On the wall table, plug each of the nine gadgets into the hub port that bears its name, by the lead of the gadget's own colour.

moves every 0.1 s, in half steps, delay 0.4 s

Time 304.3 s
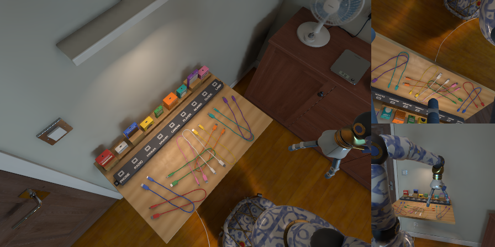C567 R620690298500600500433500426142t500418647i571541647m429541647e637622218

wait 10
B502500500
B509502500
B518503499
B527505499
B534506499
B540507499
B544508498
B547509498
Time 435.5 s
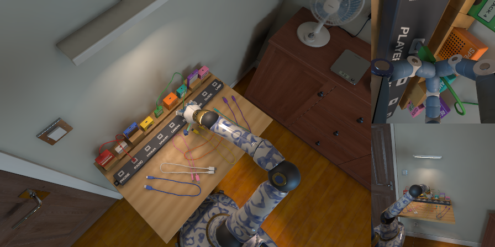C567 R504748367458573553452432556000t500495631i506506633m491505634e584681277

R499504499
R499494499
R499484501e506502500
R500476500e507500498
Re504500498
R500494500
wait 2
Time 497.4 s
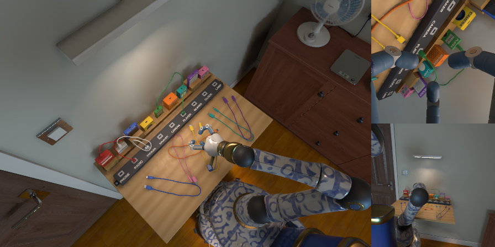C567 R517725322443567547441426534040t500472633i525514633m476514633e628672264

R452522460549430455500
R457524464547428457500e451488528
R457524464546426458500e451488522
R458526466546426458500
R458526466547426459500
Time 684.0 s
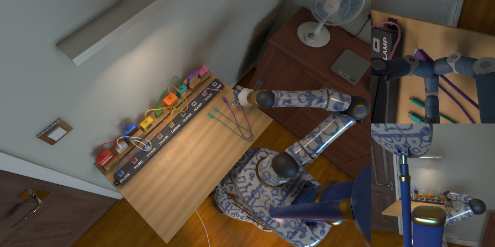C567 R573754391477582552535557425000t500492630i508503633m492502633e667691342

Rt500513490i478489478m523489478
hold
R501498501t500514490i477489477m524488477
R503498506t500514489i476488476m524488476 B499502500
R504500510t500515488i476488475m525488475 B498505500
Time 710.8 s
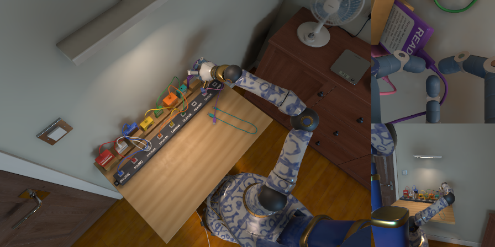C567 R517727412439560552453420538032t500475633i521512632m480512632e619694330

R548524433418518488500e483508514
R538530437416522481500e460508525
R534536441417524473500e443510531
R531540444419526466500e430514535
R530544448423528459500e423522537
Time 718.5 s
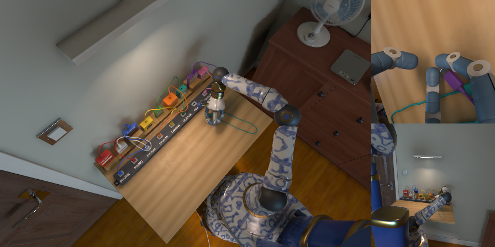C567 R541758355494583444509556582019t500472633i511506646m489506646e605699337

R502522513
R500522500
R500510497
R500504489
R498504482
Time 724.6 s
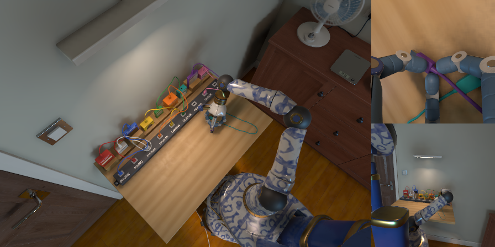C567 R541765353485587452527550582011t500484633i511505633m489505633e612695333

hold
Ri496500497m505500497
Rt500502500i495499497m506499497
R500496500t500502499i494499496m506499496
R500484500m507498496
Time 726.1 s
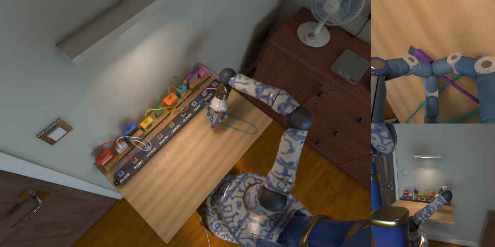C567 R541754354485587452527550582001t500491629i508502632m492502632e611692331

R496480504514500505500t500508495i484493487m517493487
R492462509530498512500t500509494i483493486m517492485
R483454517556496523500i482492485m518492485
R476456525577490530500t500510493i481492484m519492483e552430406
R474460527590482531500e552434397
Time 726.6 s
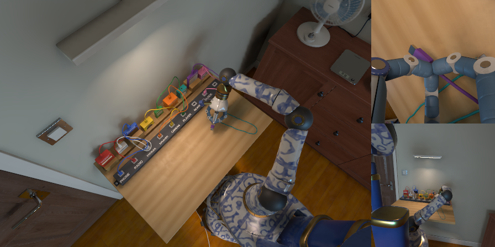C567 R541753355484588455526547584001t500492630i508502633m492502633e612690329

R471468530592476525500t500511492i480491482m520491482e542446402
R468474536591468518500e524454415
R465478539591462512500t500512491i479490481m521490480e503460425
R461484546586454505500e479462441
R457490548579450498500t500513491i478490480m522489479e450464454
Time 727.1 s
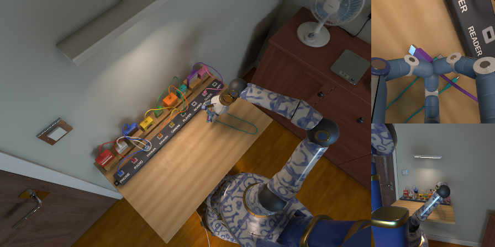C567 R534743363465593514510489599000t500492630i508502633m492502633e622674307

R454498550568452493500t500513490i477489479m523489478e430470475
R456506549555458489500
R465516539534472491500t500514489i476488477m524488476
R475518526515486495500t500515488i476488476m525488475
R489510514i475488475m526488474
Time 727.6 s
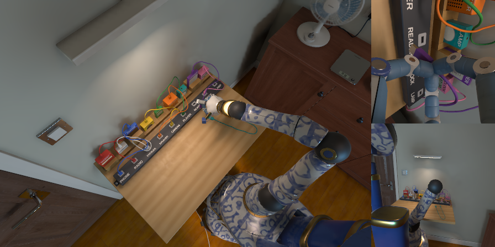C567 R524739376447565555475427563000t500492631i508502633m492502634e614665295

R497502509503500500500t500516487i475488474m526487473
R501498501501500499500i474487473m527487472
Rt500517486i473487472m527487471
hold
Rt500518485i473486470m528486469
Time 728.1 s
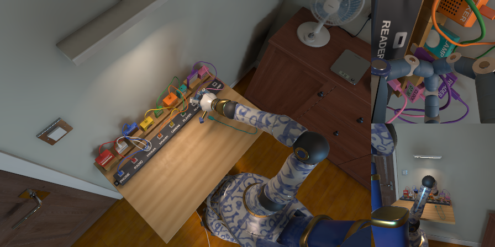C567 R518742383442559557464419547000t500493631i508502633m492502634e598662294

hold
hold
R500512497498502487500
R501522493498506479500e513510524
R501522496498504482500e500506514
R498518496e487500505
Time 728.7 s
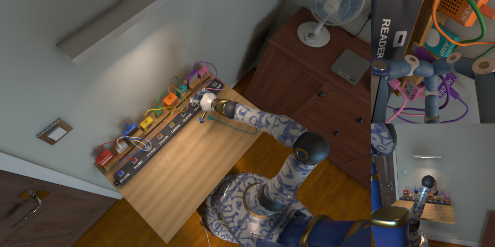C567 R518742382443559557464419547000t500493631i508502634m492502634e599662294

R499514501e489500503
R499508507e493502507
R500506508e497504509
R500504508e499504507
R500504503e496502502
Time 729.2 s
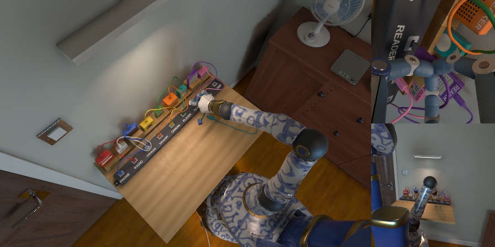C567 R518746382451565557456424548000t500493631i508502634m492502634e599664297

R500506500e493498499
R500508500
R499510499
hold
hold
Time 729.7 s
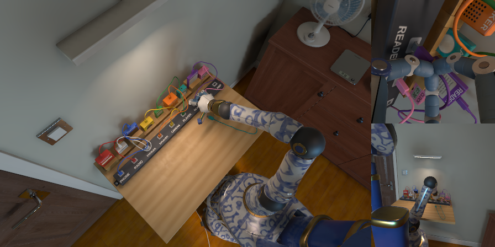C567 R518748383451565557456424548000t500493631i508503634m492502634e598664299

hold
R499512501
R496520504
R494526503e509514528
R496524504
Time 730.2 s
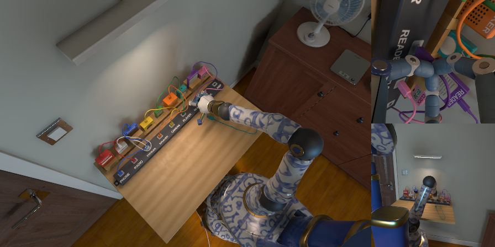C567 R518749383451565558456424548000t500493631i508503634m492503634e596664298

hold
Ri472484470
hold
hold
hold
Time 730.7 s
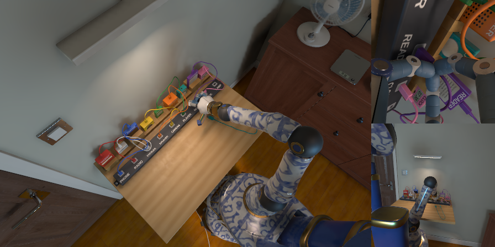C567 R518750383451565558456424548000t500495631i508505634m492504634e597665301

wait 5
R499508501
R500498500
R500496500
Rt500517484i472484469m529484468
hold
hold
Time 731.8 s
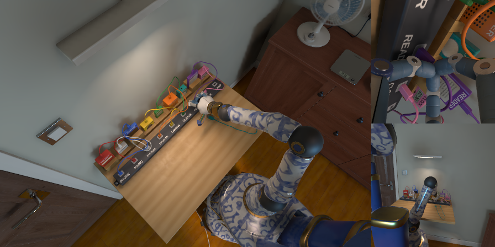C567 R518750383451565558456424548000t500494631i508504634m492504634e596664298

hold
Re507502507
Re514504511
Rt500516486i474486472m526486471
Rt500503493i488494485m513494485
R499502501t500487500i508505496m493505496
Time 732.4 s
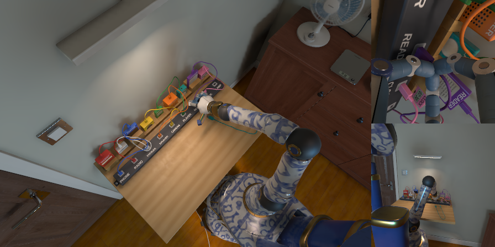C567 R518750383451565558456424548000t500494632i507503634m492503635e595664298

Rt500480501i517511498m484511498
R508494491t500480503i519513500m481513500
R526478475499502501500i514509502m485509502e508482455
R537472467489514512500i505503501m494504501e536484454
R539478465467536532500t500499500e566498480
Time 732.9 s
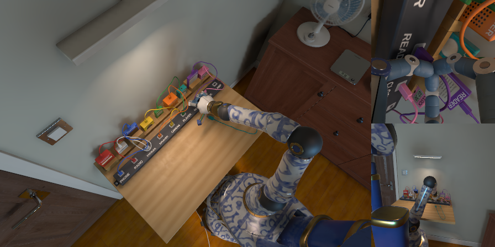C567 R518751383451566557456424549004t500489630i509504630m491504631e597664300

R538486472449552545500m501500500e578508497
R535490475440560551500e571512501
R531496477439562549500e558512500
R529500481437564548500e547510498
R528502482440564545500e535508495
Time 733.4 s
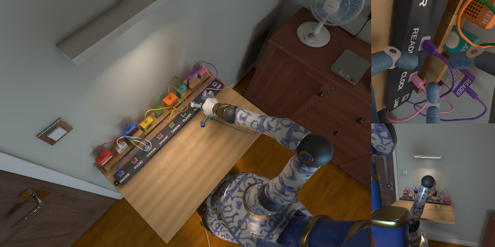C567 R525746376451567556477428566041t500472633i525514632m475515633e607662292

R526504481440566542500e527506492
R528506482439568541500
R527508484440568539500
R525510485440570537500
R527514484438570535500
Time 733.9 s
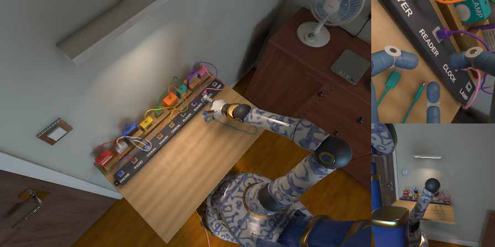C567 R533746370450573546547478586040t500472633i524514632m476515633e618664290

R525516485440570534500
R528520485438572532500
R525524485443570528500
R522528488448564522500e492496500
R517530491459550516500e493500507
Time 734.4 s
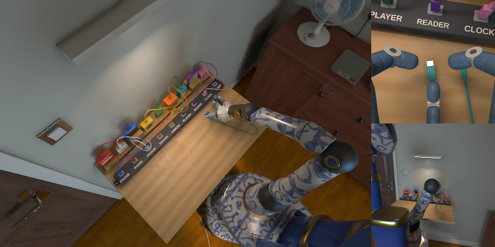C567 R540749365449578537585539535040t500472633i524514632m476515633e619664287

R511530494473532510500e496502513
R506524497486516506500e496502510
Re497502506
hold
hold
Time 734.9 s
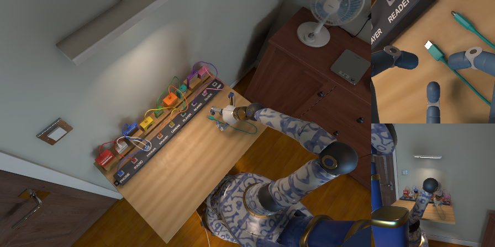C567 R546756362450582529574558466040t500472633i524514632m476515633e618663287

R500500500500500500500
R493502504500496500500t500505500i496498500m504497500
R482508513500490500500
R478516517500486500500i496498500m504497500
R483518512t500503500i496498500m504497500
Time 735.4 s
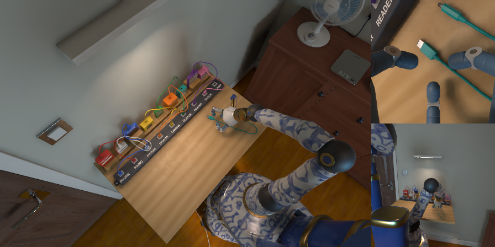C567 R546758362450582528572557461040t500472633i524514632m476515633e617663288

R493516504t500503500i496498500m504498500
R500516500i496498500m504498500
R503516500t500503500i496497500m504498500
R501514499t500504500i496497500m504498500
R501512499t500504500i496497500m504498500
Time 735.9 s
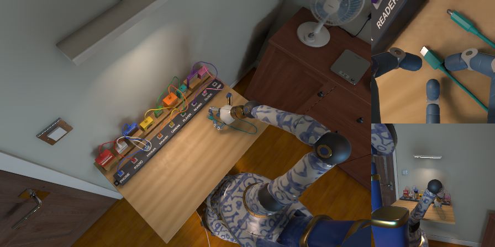C567 R542761364448582524574557466029t500477633i520512632m480511633e618666296

R504508498t500504500i496498500m504498500
R503508500t500504500i496499500m504498500
R501508499t500504499i495500500m505499500
R501508499t500505499i495500500m505499500
R503508497500500500500t500505500i495500501m505500501
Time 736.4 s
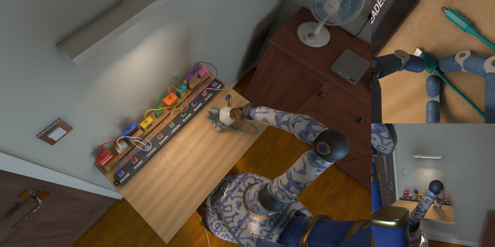C567 R543764364448582524574558466017t500483633i515507632m485507632e618667297

Ri495500501m505500500
R501508499t500499500i495501501m501502500
Ri495500500
Rt500503498i495500497m506499497
R499502499t500505498m507500497
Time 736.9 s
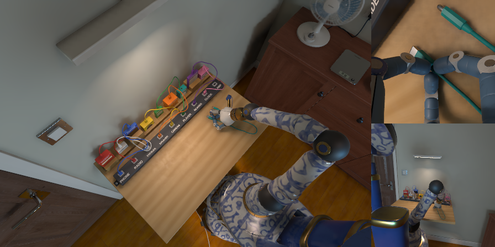C567 R544765364448582524575557466006t500488632i511503632m489503632e618667297

R499494499i495500496m508500496
R499482499t500504498i493499495m508499495
R500468500t500503498i492498494m509497494
R500458500t500504498i491497494e502490477
R500454500i490497493m510496493
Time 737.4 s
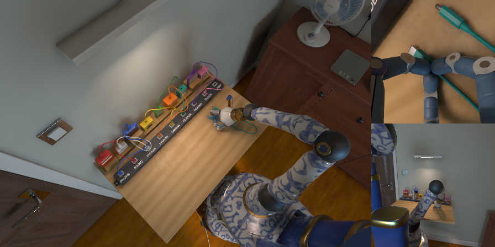C567 R544765364448582524575557466002t500490631i508502633m491502633e618667297

R500462500t500504498i490496493m511496493
R499480499t500505497i489496492m512495492
Ri488495491m512495491
Rt500506497i487495491m513495491
Rt500506496i487494490m514494490
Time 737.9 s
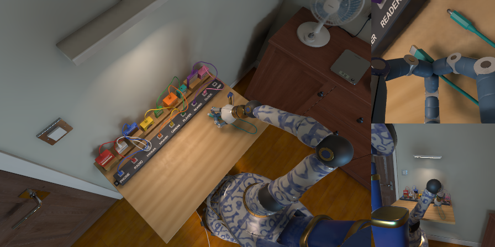C567 R544756364448582524574557466001t500492630i508503633m491503633e618664291

R507492498504498496500t500507496i486494489m514494489
R523474494512492487500t500507495i485493488m515493488
R542460488525482474500e479476427
R561460486540472458500t500508494i484493486m517493486e494480417
R568464493551462447500t500509494i483492486m517492486e514492425
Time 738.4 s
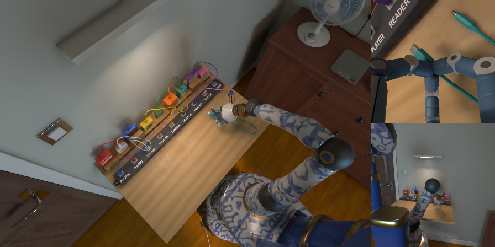C567 R544754364448582524575557466001t500492631i508503633m492503633e617664289

R565464510555452442500e519498443
R554466530555446439500t500510493i482491484m518492484e523504470
R535474550554442438500i481491483m519491483e508502497
R514480563553438442500
R497486569550434442500t500511492i480490482m520490482
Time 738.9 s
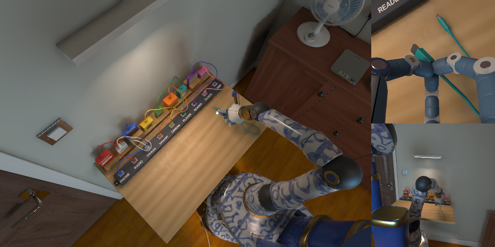C567 R556746362466586539592539495001t500493631i508503633m492503633e616660274

R489490570546432444500t500512491i479490481m521490481
R482494571544428445500
R477496570540424450500t500513490i478489479m522489479
R472494570539422451500
R469498573536422454500t500514489i477489477m523489477
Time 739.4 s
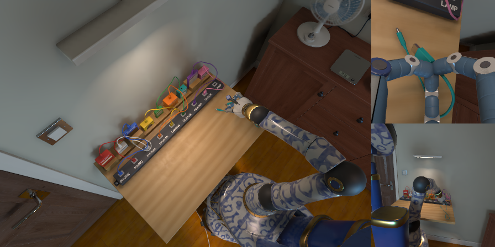C567 R564739377481573566579471554000t500493631i508503633m492503633e613659273

R462502577534420455500
R463506579532424458500t500515488i476488476m524488476
R463508576528432465500
R462514563519446474500i475487474m525488474
R468520547511468486500t500516487m526487473
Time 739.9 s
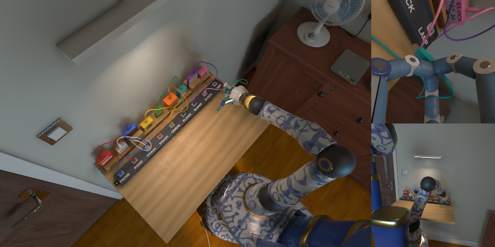C567 R557737396463561570509428568000t500493631i508503633m492503633e625668294

R477518530507484493500i474487473
R489508514t500517486i474487472m527487472
Rt500517485i473486471m527486470
hold
hold
